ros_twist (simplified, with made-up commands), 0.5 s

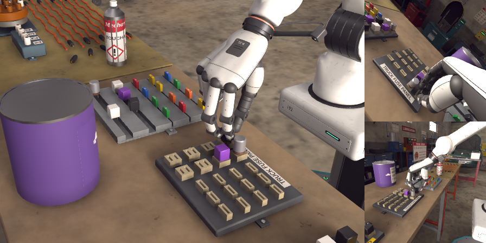R 519 112 46, 6 0 -100, 95 30 6, 15, tips 23 49 176, 34 81 177, 9 88 178, -15 61 80, -31 59 72. Base. Camera 1001 733 532, -43 -74 -52, -87 50 2

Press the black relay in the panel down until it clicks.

twist: {linear: {x: 0.001, y: 0.000, z: 0.033}, angular: {x: 0.00, y: 0.00, z: 0.00}}
gripper: {position: 0.023}
thumb: {thumb_x: 0.001, thumb_y: -0.007, thumb_z: 0.002}
index: {index_x: 0.000, index_y: 0.012, index_z: 0.002}
middle: {middle_x: -0.001, middle_y: 0.006, middle_z: -0.002}
ring: {ring_x: 0.001, ring_y: -0.007, ring_z: 0.009}
little: {little_x: -0.001, little_y: -0.004, little_z: 0.008}
cmd_vel: {linear: {x: 0.000, y: 0.000}, angular: {z: 0.000}}
